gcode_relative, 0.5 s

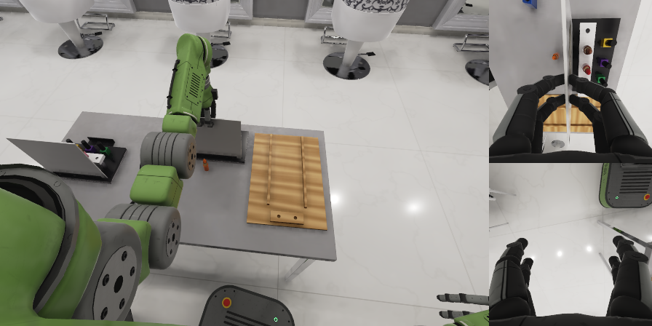R 269 -526 149, 0 0 -100, -1 100 0, 126, tips 18 -74 147, 18 74 147, -18 74 147, -18 -74 147. L 624 310 231, -3 -2 -100, 99 14 -3, 0, tips 18 2 145, 18 -12 145, -18 -11 145, -18 4 145. Base. Head 16 56. Camera 102 19 837, 53 16 -83, 28 -96 0

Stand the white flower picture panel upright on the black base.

T1 G91 G1 X-0.3 Y0.0 Z0.1
T2 G91 G1 X2.2 Y0.9 Z-10.1 A-0.2 B0.9 C0.0 S0.0
